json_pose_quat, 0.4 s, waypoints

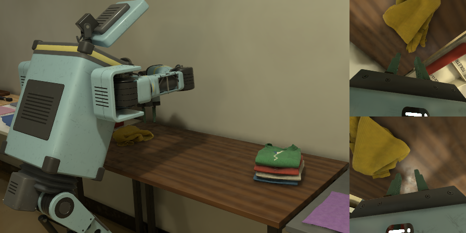R 482 59 890, 0 -1 -100, 78 -63 1, 35. L 528 243 936, -1 -11 -99, -55 83 -8, 38. Base. Camera -857 -1319 1408, 72 65 -26, 66 -75 -5
{"right": {"position": [0.482, 0.059, 0.890], "rotation": [0.003, 0.902, 0.431, 0.000], "gripper": 0.035}, "left": {"position": [0.528, 0.243, 0.936], "rotation": [0.018, 0.289, -0.956, 0.050], "gripper": 0.038}, "base": [0.000, 0.000, 0.000]}

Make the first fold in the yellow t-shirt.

{"right": {"position": [0.481, 0.077, 0.865], "rotation": [0.003, 0.977, 0.213, -0.001]}, "left": {"position": [0.528, 0.244, 0.921], "rotation": [0.053, 0.475, -0.874, 0.090], "gripper": 0.033}}
